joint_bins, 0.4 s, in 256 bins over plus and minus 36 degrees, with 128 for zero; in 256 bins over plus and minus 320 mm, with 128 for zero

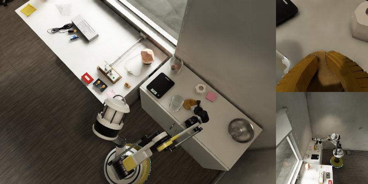R joints -32 56 125 44 79 101, 563 543 36, -20 68 -70, 96 29 0, 16. Torso joints 10. Camera 203 49 1649, -5 34 -94, 100 2 -5

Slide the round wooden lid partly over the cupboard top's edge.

146 114 144 128 126 129 36 128
